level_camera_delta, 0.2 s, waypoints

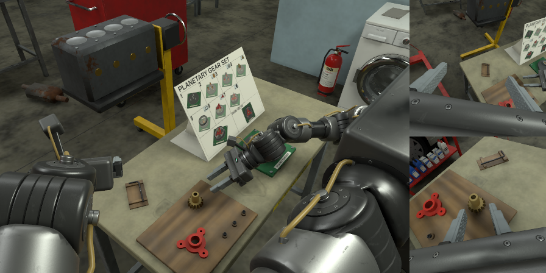R 32 732 654, -78 61 -16, -20 0 98, 42. L -222 418 413, -25 56 79, 97 8 24, 110. Base. Camera 821, 1 64 77, 100 -1 0

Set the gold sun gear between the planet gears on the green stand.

R490500490500499501500 L500500500 B500500500
